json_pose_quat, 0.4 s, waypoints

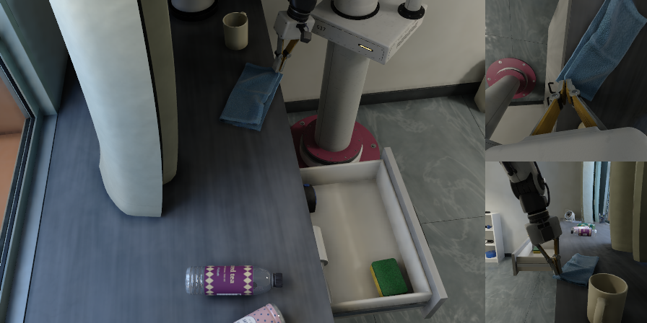R 432 -28 179, 25 -15 -96, 87 -40 29, 2. Camera 1349 604 1179, -45 -39 -80, -62 78 -3
{"arm": {"position": [0.432, -0.028, 0.179], "rotation": [0.134, 0.833, 0.533, 0.066], "gripper": 0.002}}

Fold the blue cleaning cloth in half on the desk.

{"arm": {"position": [0.432, -0.028, 0.185], "rotation": [0.131, 0.833, 0.534, 0.061], "gripper": 0.026}}
